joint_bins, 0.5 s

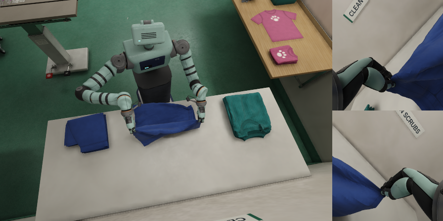R joints 83 78 -49 118 83 -98 99, 581 -257 241, 27 -5 -96, 95 -15 27, 0, tips 13 34 104, 18 40 105, 4 39 105. L joints 58 17 0 105 53 -116 50, 634 165 173, 27 -4 -96, -95 16 -28, 1, tips 12 -28 105, 18 -41 105, 3 -41 106. Torso joints 170. Base. Camera 866 -147 1147, -36 12 -93, 32 95 0

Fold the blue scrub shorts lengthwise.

132 107 126 93 117 138 104 0 128 128 128 128 128 128 128 128 128 140 133 125 99 116 152 118 0 128 128 128 128 128 128 128 128 128 128 99 137 124
